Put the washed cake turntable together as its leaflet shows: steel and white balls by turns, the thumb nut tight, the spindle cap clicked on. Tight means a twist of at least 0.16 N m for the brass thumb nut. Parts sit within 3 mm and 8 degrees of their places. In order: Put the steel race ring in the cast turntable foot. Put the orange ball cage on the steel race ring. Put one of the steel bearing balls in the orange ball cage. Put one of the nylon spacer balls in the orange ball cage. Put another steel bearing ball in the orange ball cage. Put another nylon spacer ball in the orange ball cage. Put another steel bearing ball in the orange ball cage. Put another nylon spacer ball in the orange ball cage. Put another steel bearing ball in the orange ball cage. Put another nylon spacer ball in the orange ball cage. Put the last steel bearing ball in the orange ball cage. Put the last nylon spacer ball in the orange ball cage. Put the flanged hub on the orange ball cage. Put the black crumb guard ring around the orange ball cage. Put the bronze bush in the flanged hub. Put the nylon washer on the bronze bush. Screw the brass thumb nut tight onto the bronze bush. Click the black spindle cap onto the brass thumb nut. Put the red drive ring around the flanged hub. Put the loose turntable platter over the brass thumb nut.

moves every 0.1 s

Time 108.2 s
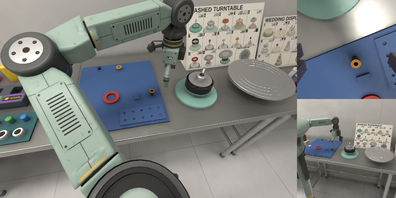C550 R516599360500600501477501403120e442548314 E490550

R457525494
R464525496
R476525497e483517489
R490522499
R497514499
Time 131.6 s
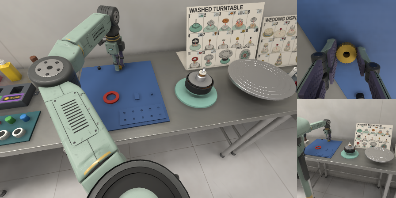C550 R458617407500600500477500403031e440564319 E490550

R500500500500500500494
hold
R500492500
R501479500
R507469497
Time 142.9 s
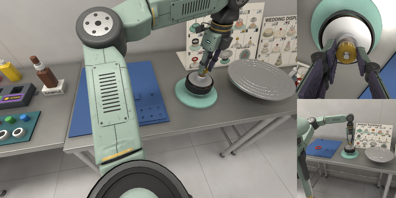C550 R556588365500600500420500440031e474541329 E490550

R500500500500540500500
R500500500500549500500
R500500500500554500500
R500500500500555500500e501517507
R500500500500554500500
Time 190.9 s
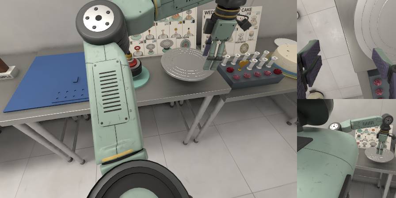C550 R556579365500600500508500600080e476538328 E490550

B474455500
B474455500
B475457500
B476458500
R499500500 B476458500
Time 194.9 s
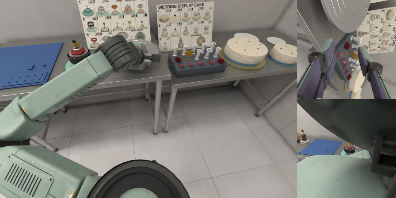C550 R493585377524552582509415551036e411582280 E490550

R461511507518503496500
R460511506518503496500
R459511507518502496500
R461511507518502496500
R462511506518502496500
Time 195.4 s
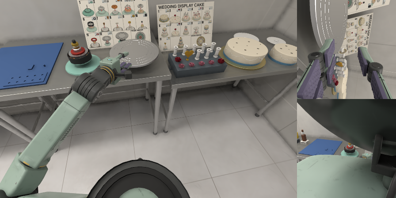C550 R472591381531520593504402519036e412612253 E490550

R463510506517502496500
R470508505514502497500
R477506503510501498500
R489502501505500499500
R496501501
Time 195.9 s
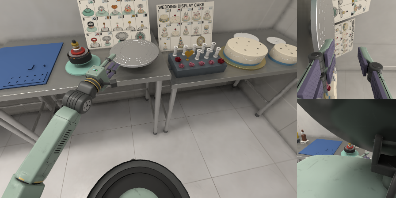C550 R460594383533500594500400500036e415617241 E490550

hold
hold
R504512504
R508526510
R511535517
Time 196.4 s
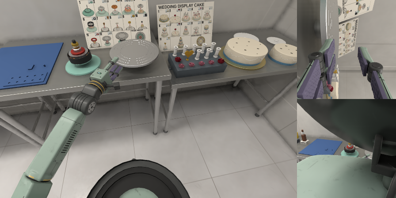C550 R462601386533500594500400500036e416621243 E490550

R512536523
R513524528
R513511532500500500500
R512504532
R511501530
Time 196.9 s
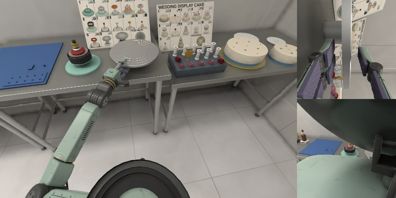C550 R469611402533500594500400500036e422631258 E490550

R509499527
R507499522
R504499513
hold
hold
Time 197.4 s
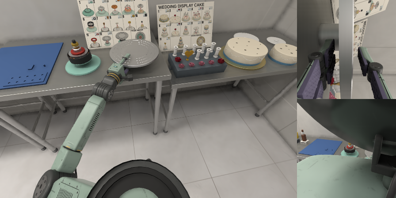C550 R471610409533500594500400500036e425633268 E490550

hold
hold
R500500500
R500500500500500500464
hold
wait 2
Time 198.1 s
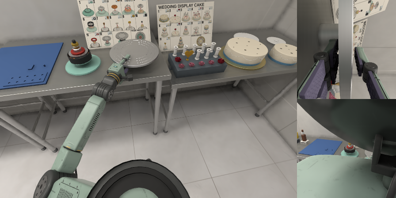C550 R471610409533500594500400500021e426633268 E490550

hold
hold
hold
hold
hold
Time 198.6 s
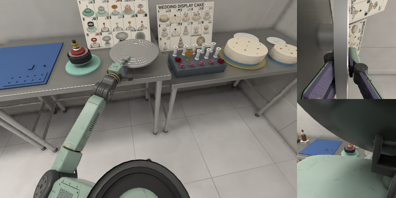C550 R471610409533500594500400500004e426633268 E490550

hold
R500499500501500500500
R500492500503500499500
R498481500505500498500
R497466499
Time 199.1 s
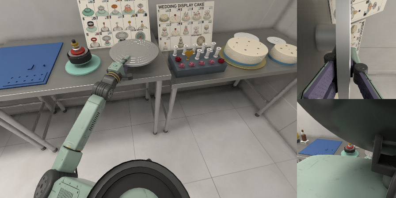C550 R471609409533499594499400499004e425633268 E490550

R490454497506501498500
R478451496507502498500
R470457496506502499500
R471468496504501499500e477454489
R476478496e484461488
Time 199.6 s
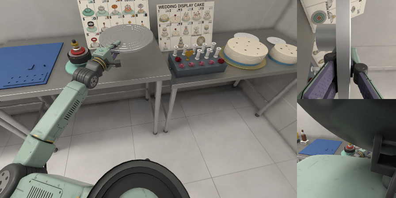C550 R461587408537495593498400496004e412608266 E490550

R474480498e491475492
R467474497503501499500e506521498
R461468495504502499500e514543505
R455468494506502498500e512532507
R451470494505501498500e508518508
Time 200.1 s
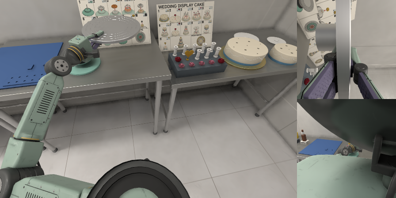C550 R445575406541496591499400496004e413610266 E490550

R450478493504502498500
R447484493504502498500
R446493494504502498500
R445498494503502498500
R446500494503502498500
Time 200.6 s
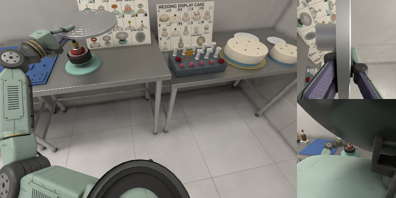C550 R414568401548494587498400495004e414610272 E490550

R447500495503502498500
R457499496502501498500
R469499497502500498500
R483498499
R494497500
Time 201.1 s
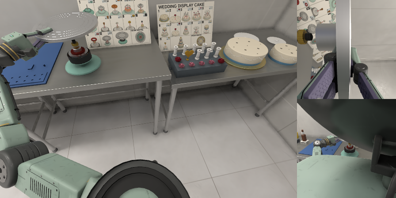C550 R393569399552494585497400495004e414602279 E490550

hold
hold
R501497500503501498500
hold
R501499500
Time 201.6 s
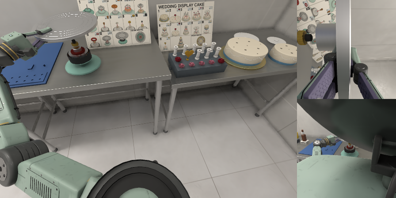C550 R393569399552494585497400495004e414602279 E490550

R501505499502500499500
R501512499501500500500
R501515500501500499500
R501515500
R501516500502500499500
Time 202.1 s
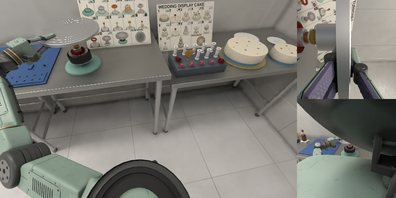C550 R393576399552496585498400497004e415605279 E490550

R501516500502500499500
R501511499
R501508499
R500505499
R500505500
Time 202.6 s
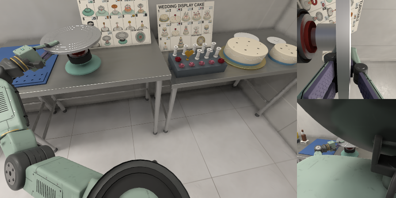C550 R393584399552497585498400497004e416609278 E490550

R501504500
R501505499
R500503499502500499500e497498497
R500502499501500500500e496496497
Re499500500
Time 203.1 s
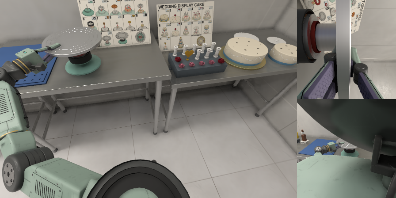C550 R393586399552497585499400497004e415609277 E490550

hold
R500501500501500499500
hold
hold
R500499500503500498500
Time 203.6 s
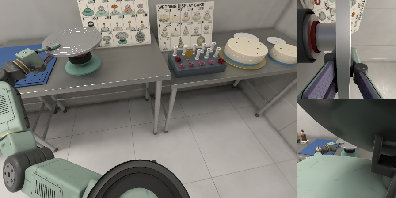C550 R393587399552497585498400497004e415609277 E490550

hold
R500498500
hold
R500498500503500498500
hold
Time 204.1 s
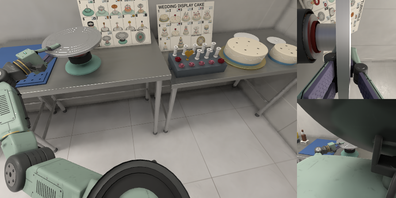C550 R393587399552495585497400496004e416610277 E490550

hold
hold
R500498500503500498500
hold
hold
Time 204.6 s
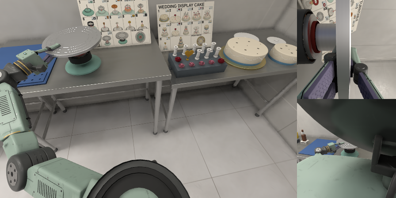C550 R393587399552493585496400495004e416610278 E490550

hold
R501497499502500499530
R501499499500500501500
hold
hold
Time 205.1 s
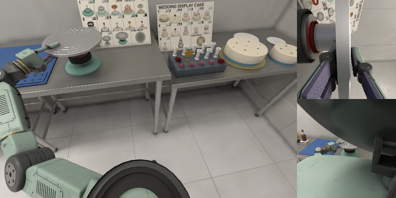C550 R393586399552495585498400495018e416610277 E490550

R500502501500500499500
hold
hold
R496501493497500502500
R490501483496500503500
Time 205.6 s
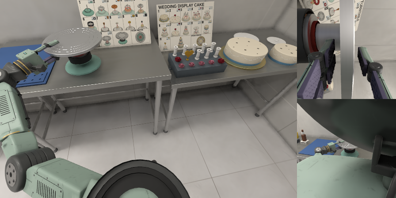C550 R393587399552495585497400496036e415610277 E490550

R482500471
R478501463
R474500459
R474499459
R478500465
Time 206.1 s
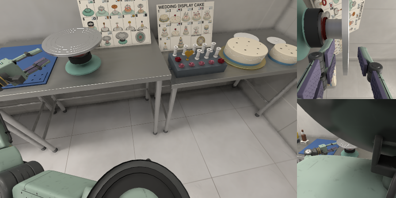C550 R381587379551499586499400499036e412610266 E490550

R484500474
R491500485
hold
hold
hold
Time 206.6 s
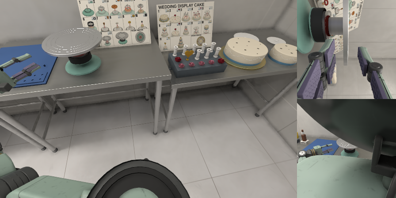C550 R376587372552499586499400499036e412609262 E490550

hold
hold
hold
hold
hold
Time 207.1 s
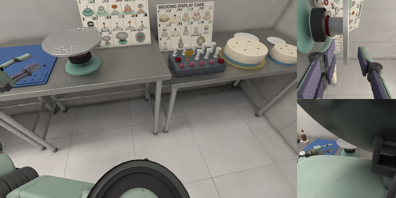C550 R376587372552499585499400499036e412609262 E490550

hold
hold
hold
hold
hold
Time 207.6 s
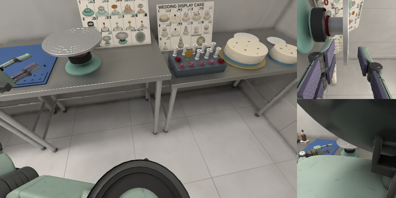C550 R376587372552499585499400499036e412609262 E490550

done
